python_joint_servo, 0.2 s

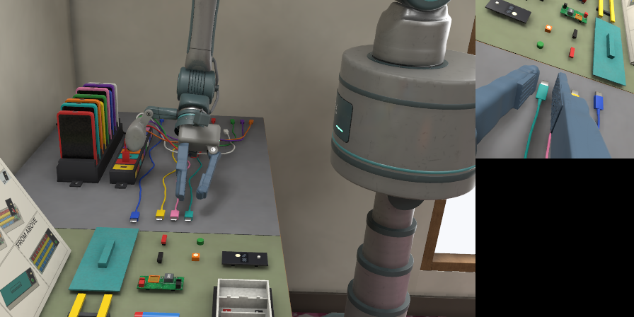R joints -5 66 109 94 49 3, 505 230 52, 4 76 -65, 100 0 6, 22. Torso joints 325. Base. Camera 444 1160 539, -4 -91 -40, -100 2 4
arm.servo_j([-0.090, 1.144, 1.897, 1.635, 0.856, 0.046])
arm.gripper.move(0.022)
torso.move(0.325)
base.move(0.000, 0.000, 0.000)

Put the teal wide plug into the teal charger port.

arm.servo_j([-0.088, 1.155, 1.889, 1.634, 0.857, 0.044])
